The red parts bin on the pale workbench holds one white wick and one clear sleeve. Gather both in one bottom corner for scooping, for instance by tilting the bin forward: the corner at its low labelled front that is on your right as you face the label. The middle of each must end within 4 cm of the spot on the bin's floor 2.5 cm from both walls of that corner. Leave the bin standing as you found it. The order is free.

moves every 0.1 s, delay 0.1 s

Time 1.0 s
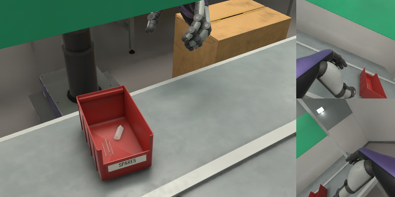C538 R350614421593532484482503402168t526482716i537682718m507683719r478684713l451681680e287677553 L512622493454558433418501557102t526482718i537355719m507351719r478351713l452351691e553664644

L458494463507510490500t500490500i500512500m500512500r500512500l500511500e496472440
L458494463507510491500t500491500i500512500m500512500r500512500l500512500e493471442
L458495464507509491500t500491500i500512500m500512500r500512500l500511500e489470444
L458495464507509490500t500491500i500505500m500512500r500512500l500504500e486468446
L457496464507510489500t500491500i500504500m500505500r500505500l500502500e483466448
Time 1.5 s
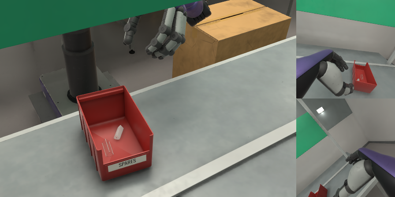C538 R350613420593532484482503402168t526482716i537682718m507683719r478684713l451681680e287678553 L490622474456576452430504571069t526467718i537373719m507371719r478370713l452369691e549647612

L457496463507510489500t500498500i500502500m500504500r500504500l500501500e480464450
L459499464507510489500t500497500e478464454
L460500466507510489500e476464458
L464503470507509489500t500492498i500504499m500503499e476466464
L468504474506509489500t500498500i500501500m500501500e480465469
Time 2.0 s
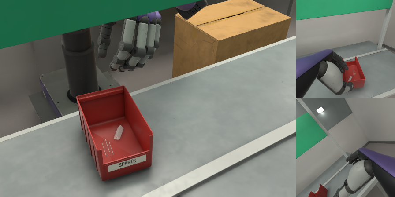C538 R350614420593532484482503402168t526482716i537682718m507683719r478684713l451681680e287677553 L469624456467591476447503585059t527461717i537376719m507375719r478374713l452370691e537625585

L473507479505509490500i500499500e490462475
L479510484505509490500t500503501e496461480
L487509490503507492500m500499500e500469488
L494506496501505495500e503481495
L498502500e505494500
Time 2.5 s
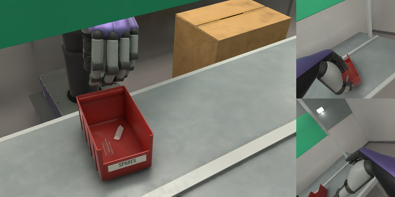C538 R350614420594532484482503402168t526482716i537682718m507683719r478684713l451681680e287677553 L461629449482598493461499592060t526461718i537375719m507375719r478374713l452370691e533604574

L500500501498501501500
hold
L499499501
hold
hold
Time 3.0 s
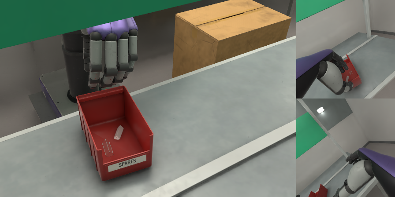C538 R350613420594532484483503402168t526482716i537682718m507683719r478684713l451681680e287677552 L461630449481598492462500592060t526461718i537375719m507375719r478374713l452370691e534604575

hold
L499499502
hold
hold
L500500501t500499500m500501500r500501500
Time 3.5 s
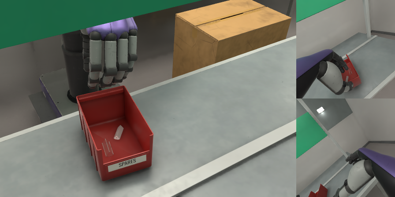C538 R350613420594532484483503402168t526482716i537682718m507683719r478684713l451681680e287677552 L460630449481598492462500592060t526461718i537375719m507375719r478374713l452370691e534604575

L498507500t500491500i500509500m500509500r500509500l500509500e501497499
L495517500t500497500i500501500m500501500r500505500l500506500e505493500
L493528499t500490498i500505499m500502499r500505500l500505500e508492501
L492535498t500497500i500505500m500505500r500504500l500504500e504500502
L492536498t500498500i500504500m500504500e497511502
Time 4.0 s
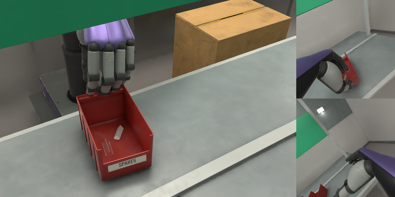C538 R350613421594532484482503402168t526482716i537682718m507683719r478684713l451681680e287677553 L458641448482598492462500592046t527452717i537381719m507379719r478381713l452377691e537601575

L492531499t500500501i500503500m500504500e494516502
L494521500t500497500i500502500e496510501
L496512501t501488497i500506499m500503499e499502500
L498503501499499500500t500498500i500500501m500501500e499499499
L499500502t500492498i500504499m500503499
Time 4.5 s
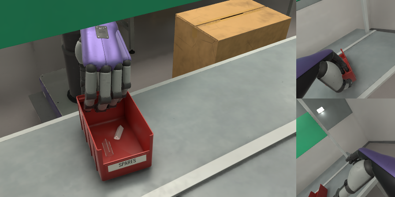C538 R350613421594532484483503402168t526482716i537682718m507683719r478684713l451681680e287677552 L456652447481598492461500592033t527445716i537387719m507385718r478384713l452380691e537604576

Lt499504501i500499500m500499500
Lt499505501i500499500m500500501
Lt499503502i500501501m500502501r500504500l500505500
Lt500499501r500505500
Li500504500m500505500r500505500l500505500
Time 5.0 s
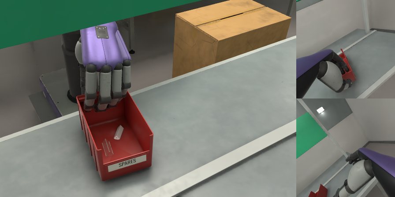C538 R350614420594532484483503402168t526482716i537682718m507683719r478684713l451681680e287677552 L456652447481598492461500592035t526448718i537388719m507387719r478387713l452384691e537604576

Lt500495500i500505500m500505500r500505500l500506500
Li500505500m500505500r500505500l500506500
Lt500496500i500505500m500505500r500505500l500506500
Lt500496500i500505500m500505500r500505500l500506500
Lt500496500i500505500m500505500r500505500l500506500
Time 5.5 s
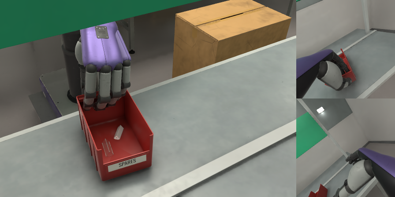C538 R350614420594532484483503402168t526482716i537682718m507683719r478684713l451681680e287677552 L456652447481598492461500592022t526442718i537395719m507394719r478395713l451393691e537604576

Lt500496500i500505500m500505500r500505500l500506500
Lt500496500i500505500m500505500r500505500l500506500
Lt500496500i500505500m500505500r500505500l500506500
Lt500496500i500505500m500505500r500505500l501506500
Lt500496500i500506500m500505500r500505500
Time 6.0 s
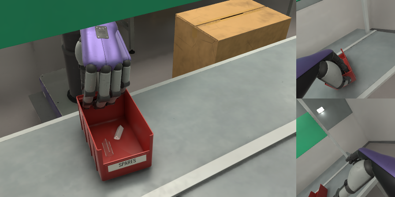C538 R350614420594532484483503402168t526482716i537682718m507683719r478684713l451681680e287677552 L456652447481598492461500592007t527436718i537403720m507402719r478403713l451402691e537604576

Lt500496500i500506500m500505500r500505500
Lt499495500m500505500
Lt499495500i500501500r500501500
Lt500492497i500505498m500501499r500502499l500504500
Lt502483494i499510496m500503497r500503499
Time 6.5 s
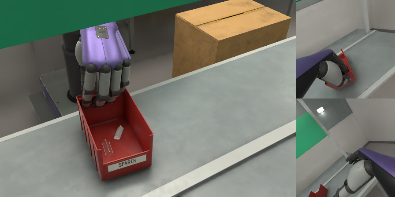C538 R350613421594532484483503402168t526482716i537682718m507683719r478684713l451681680e287677552 L456652447481598492461500592000t526432718i537407720m507406720r478406713l452405691e537604576

Lt503476490i499514494m500506496r501504498
L500496499501500501500
L502492498503500502500i499514495l500502499
L505485495505500504500t502477492r500502499e497482493
L507479492507500506500e499469491
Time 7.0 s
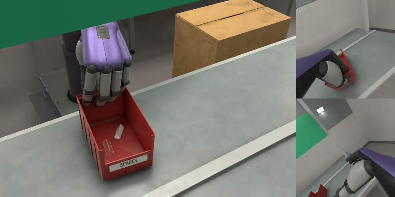C538 R350614420594532484482503402168t526482716i537682718m507683719r478684713l451681680e287677552 L456650446478597496462495592000t527431717i537408720m507407718r479408712l452409691e537600574

L510473489508500507500e498459489
L512471487509499508500e494455488
L514470485509499509500e489455487
L515471484509499508500e483456488
L516474483508498508500e476461487
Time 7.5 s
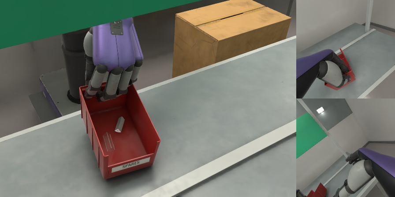C538 R350614421593532484482503402168t526482716i537682718m507683719r478684713l451681680e287678553 L462637440463592516466471589000t527431717i537408720m507407718r478408712l452410691e533576569

L515475483507498507500e467468487
L516478486505498507500e466474487
L516480489503497507500e468482490
L517485495499496506500e490495496
L516489502496496506500e516507505
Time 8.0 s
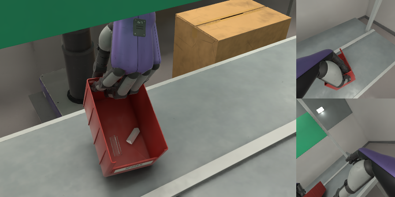C538 R350614420594532484482503402168t526482716i537682718m507683719r478684713l451681680e287677553 L469626433449582527471454584000t527431717i537408720m507407718r478408712l452410691e522562564

L516496509493496506500e539517513
L514499514491496507500
L511502518490496507500
L509505520490497507500
L507508521491498507500
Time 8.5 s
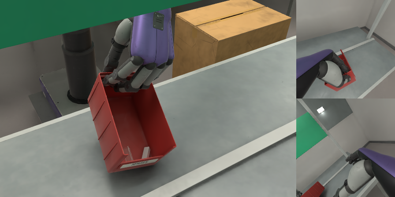C538 R350613420594532485483503402168t526482716i537682718m507683719r478684713l451681680e287677552 L475626439440580508468467589000t527431717i537408720m507408718r478408712l452410691e553572579

L505509519492498506500
L502508516494499505500
L500505511497500504500
L499503506
L499500503501501501500
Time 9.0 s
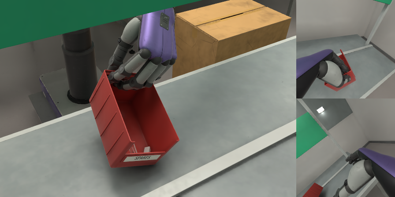C538 R350613421594532485483503402168t526482716i537682718m507683719r478684713l451681680e287677552 L476630444435576497467476591000t527431717i537408720m507408718r478408712l452410691e566581590

hold
L500499502
hold
hold
hold
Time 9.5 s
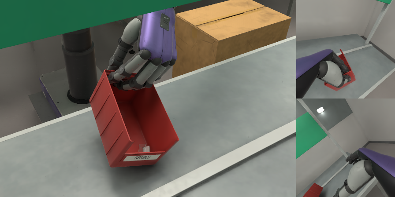C538 R350614420594532484483503402168t526482716i537682718m507683719r478684713l451681680e287677552 L476630445435576498468475592000t527431717i537408720m507408718r478408712l452410691e566581589

Li499515494m501504499r500500501
hold
hold
L493501503500500497500r500502499
L486505504499500493500
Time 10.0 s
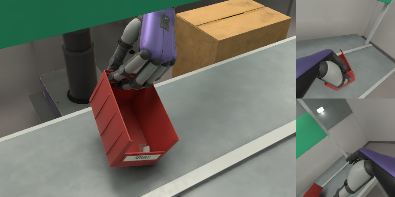C538 R350613421594532484483503402168t526482716i537682718m507683719r478684713l451681680e287677552 L475631445436577498467476591000t527431717i537408720m508407719r478408713l452410691e565581589

L477511504498500489500e483491485
L473515504498500486500
L471518505498500484500
L472520505498500483500
L474521505498501484500
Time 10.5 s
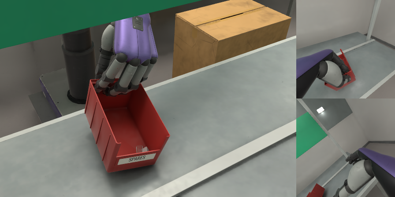C538 R350614420594532484482503402168t526482716i537682718m507683719r478684713l451681680e287677552 L464641446458590494462489592000t527431717i537408720m508408719r478408713l452410691e557573581

L476521504499501485500
L480519504499501487500
L485515503499501489500
L490510503499500493500e482501490
L494506502500500496500
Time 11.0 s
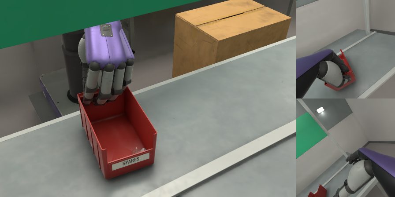C538 R350614420594532484482503402168t526482716i537682718m507683719r478684713l451681680e287677552 L456651447479597492461500592000t527431717i537408720m508408719r478408713l452410691e544570574

L497502502
hold
L500498501500501500500
hold
L499499501t502482494i498512495m500503498
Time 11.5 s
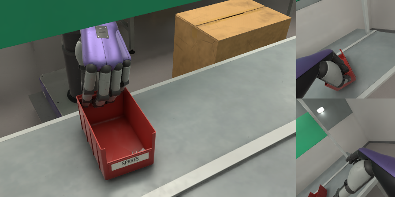C538 R350613420594532484482503402168t526482716i537682718m507683719r478684713l451681680e287677552 L456652447481598492461500592000t527431717i537408720m508408719r478408713l452410691e543570573

Lt500494498i499504498m500501499r500501500
L500499501t500501500i500499500m500499500r500499500l500499500
Lt500502500i501498500m500498500r500497500l500498500
L501498500t500503500i501497500m500496500r500496500l500496500
Lt500503500i500496500m500495500r500495500l500495500
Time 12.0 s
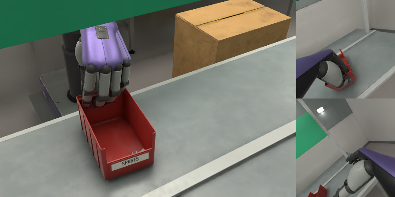C538 R350614420594532484483503402168t526482716i537682718m507683719r478684713l451681680e287677552 L456652447481598492462500592003t527435718i537406720m508405719r478406713l452408690e543570573

L500497500t500512500i500485501m500487501r500488500l499485500
L500495501t500522500i499485500m500486499r501485499l499478501
L501491502t500527500i499481500m500477500r501480500l499475501
L503484503t499523500i500479499m500485499r500476501l497474501
L504476503t500511500i500481500m500482501r499480501l501483500
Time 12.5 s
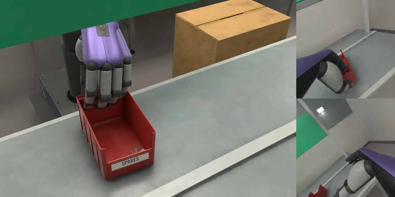C538 R350614420594532484483503402168t526482716i537682718m507683719r478684713l451681680e287677552 L457648447481598492461500592055t526463718i537382720m507381719r479382713l451377692e544569574

L507468504m500489501r499487500l501488499e502488501
L510464507e505484503
L518465511e513486508
L525472516
L530480518
